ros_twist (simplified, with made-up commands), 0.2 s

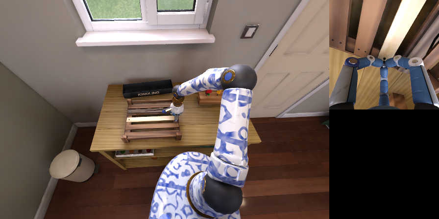R 489 165 57, 0 0 -100, 100 10 0, 7, tips 0 -12 132, 10 6 132, -10 6 132. Base. Camera 11 163 810, 57 10 -82, 17 -99 0

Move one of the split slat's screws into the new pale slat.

twist: {linear: {x: -0.001, y: 0.007, z: -0.026}, angular: {x: 0.02, y: 0.00, z: 0.00}}
gripper: {position: 0.000}
thumb: {thumb_x: 0.000, thumb_y: 0.000, thumb_z: 0.000}
index: {index_x: 0.000, index_y: 0.000, index_z: 0.000}
middle: {middle_x: 0.000, middle_y: 0.000, middle_z: 0.000}
cmd_vel: {linear: {x: 0.000, y: 0.000}, angular: {z: 0.00}}
